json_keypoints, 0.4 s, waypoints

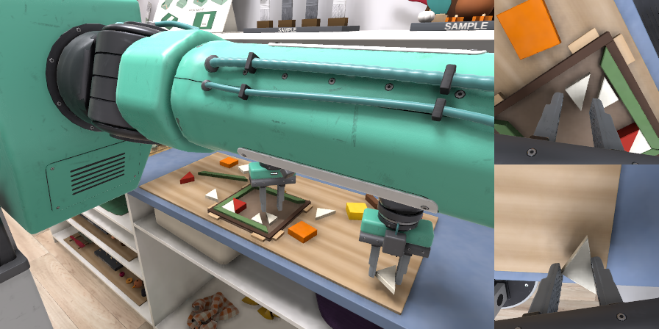R 370 -498 53, 0 0 -100, 22 -98 0, 35. L 438 -193 57, 0 0 -100, -71 70 0, 32. Base. Camera -138 -569 484, 72 57 -41, 61 -79 -2
{"right": {"points": [369.7, -498.3, 173.5, 363.7, -471.1, 53.6, 375.6, -524.5, 53.4]}, "left": {"points": [437.2, -193.6, 177.4, 419.2, -174.9, 57.4, 456.2, -211.2, 57.4]}, "base": [0.0, 0.0, 0.000]}

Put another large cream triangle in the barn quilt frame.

{"right": {"points": [405.5, -362.2, 184.3, 396.2, -340.4, 64.4, 414.1, -382.4, 64.1]}, "left": {"points": [490.6, -65.2, 186.4, 466.1, -56.9, 66.4, 515.6, -72.2, 66.4]}}
